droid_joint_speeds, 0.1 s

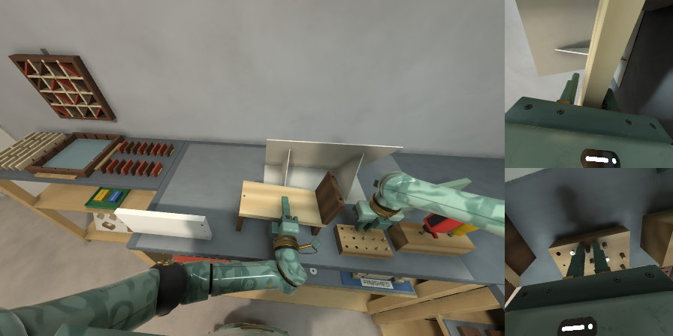R joints 70 58 -94 97 96 -80 66, 433 -334 61, -1 0 -100, -1 -100 0, 17. L joints 33 -4 -86 69 -34 -97 33, 475 -68 108, 100 3 1, 0 16 -99, 36. Torso joints 389. Base. Head 5 46. Camera 130 6 627, 70 6 -72, 8 -100 0

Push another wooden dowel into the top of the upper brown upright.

[0.00, 0.02, 0.00, 0.02, 0.00, -0.01, 0.00, 1.00, 0.00, 0.00, 0.00, 0.00, 0.00, 0.00, 0.00, 0.67, 0.000, 0.000, 0.000, 0.00, 0.00, 0.00]
